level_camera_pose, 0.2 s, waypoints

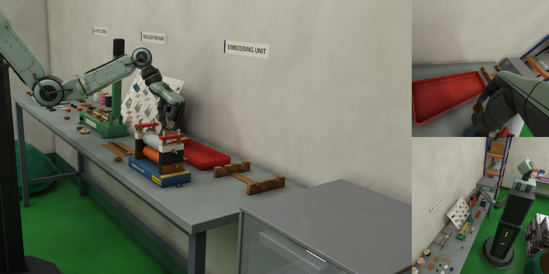R -119 395 1595, -7 100 4, 92 8 -38, 12, tips 19 34 148, 21 75 150, 8 54 76, -14 51 67. Base. Camera 534, 1 26 96, 100 -3 0
R470599649493600504592508462012t500500500i500500500m500500500r500500500 B500500500

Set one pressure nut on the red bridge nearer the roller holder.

R482583618497600503597503474000t501512497i501488497m500500501r500499501 B500500499
